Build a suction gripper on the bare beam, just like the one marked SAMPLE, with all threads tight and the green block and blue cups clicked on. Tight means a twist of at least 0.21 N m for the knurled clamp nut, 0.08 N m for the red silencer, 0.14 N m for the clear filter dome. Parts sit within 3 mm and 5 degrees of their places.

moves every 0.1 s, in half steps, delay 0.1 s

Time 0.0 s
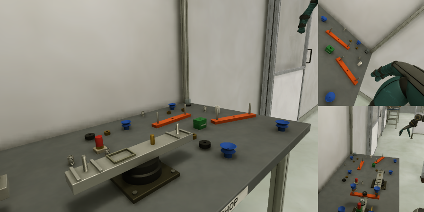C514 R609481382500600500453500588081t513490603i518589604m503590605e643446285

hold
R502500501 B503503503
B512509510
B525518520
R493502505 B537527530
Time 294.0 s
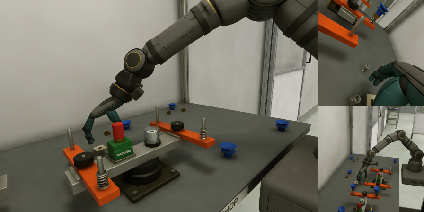C514 R461546365500600500401500489064t513501605i517577606m503577605e557466357

R502518501t500503500i500499500m500497500
R500536500t500508500i500493500m500492500
R500550500t500512500i500489500m500488500
R499548502t500512500i500489500m500488500
R502534501t500511500i500489500m500488500
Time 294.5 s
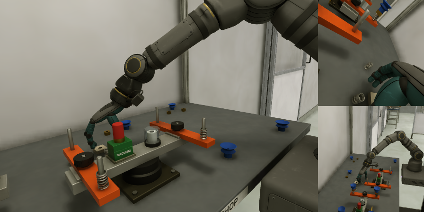C514 R461551365500600500401500489047t513509605i517569606m503568606e555469359

R502520501t500510500i500488500m500488500
Rt500510500i500487500m500487500
Rt500510500i500493500m500494500
Rt500507500i500495500m500497500
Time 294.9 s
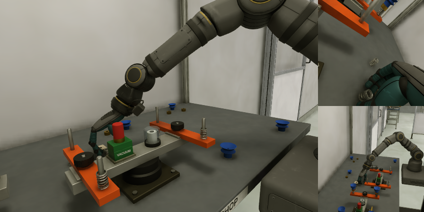C514 R461555365500600500401500489020t513521605i517555606m503554606e554470359

Rt500503499i500495499m500497499
Rt500501500i500497500m500498500
Rt500502499i500498499m500499499
Rt500506499i500497499m500499499
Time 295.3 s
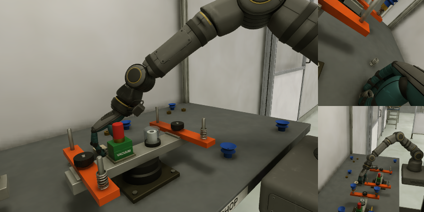C514 R461555365500600500401500489012t513526604i517550606m503551605e554470359

R502496501t501510497i500494498m500497499
R502482501t501507498i500495498
R503464502500502500500
R513430506500506500500t500505499i500496499
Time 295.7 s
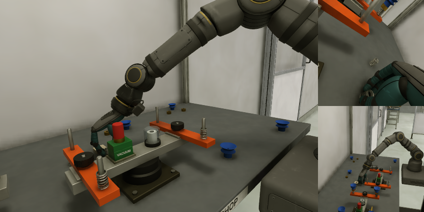C514 R461554365500600500401500489008t513529604i518549605m503550605e555469359

R528402510500512500500
R552384515500522500500t500506498
R575384521500530500500t500507498i499496499m501497499
R593398528500538500500
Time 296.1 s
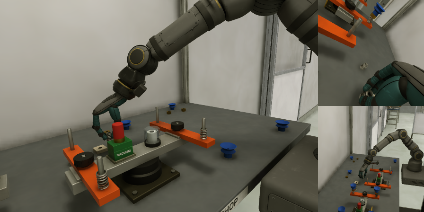C514 R466539366500600500400500496008t513528604i518549605m503550605e564459353

R605412532498544499500
R609428533500546497500t501506499
R608440532500544497500t501505499
R597456529500540497500i500497499
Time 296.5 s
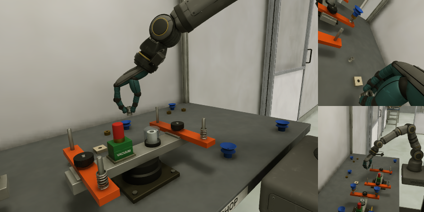C514 R482525371499600500402499520009t513528604i517549605m504550605e579450343

R581470526498534499500t500504499i500498499m500498499
R559486519498524499500t500503499
R537498514501516498500t500502500i500499500
R518504506m500499499
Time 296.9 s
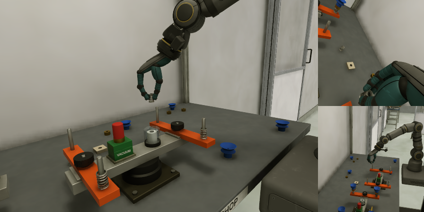C514 R494520374499600500407500537009t513527604i517549605m504550605e588447337

R508504503t500503499
Rt500503499
Rt500502499i500499500m500499500
hold
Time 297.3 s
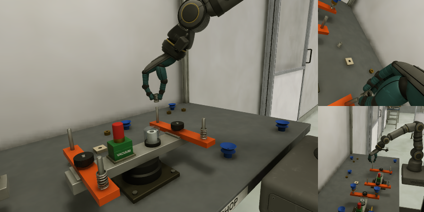C514 R496520375500600500408500539010t513527604i517549605m504550605e588447336

hold
R502506497
R505510494
R505514494
